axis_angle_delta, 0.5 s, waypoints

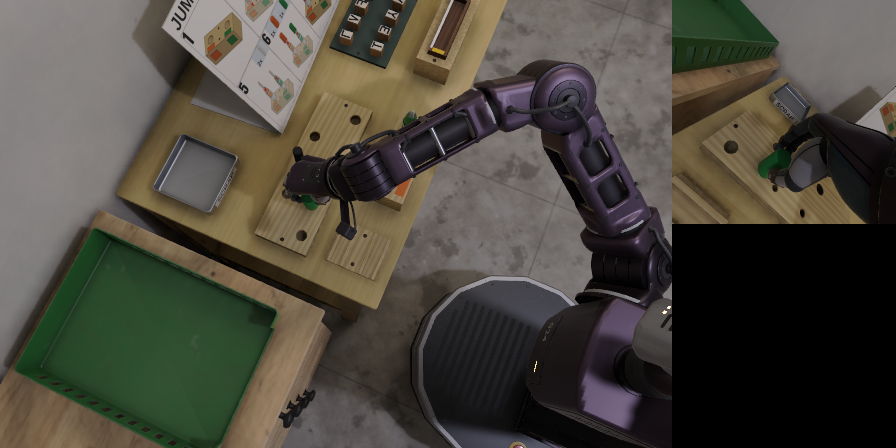R 582 -68 72, 0 1 -100, 100 9 0, 19, tips 12 22 104, 20 54 105, 5 54 105, -8 34 53, -17 33 48. Base. Camera 412 137 920, 13 -21 -97, -91 -41 -3

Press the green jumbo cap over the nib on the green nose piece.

position: -3.3 -5.6 7.9; gripper: 0.4; thumb: 0.2 1.5 -0.4; index: -0.1 -0.8 -0.2; middle: 0.0 -0.6 -0.2; ring: -0.1 0.0 -0.3; little: 0.0 0.0 -0.3
base: 0.0 0.0 0.0
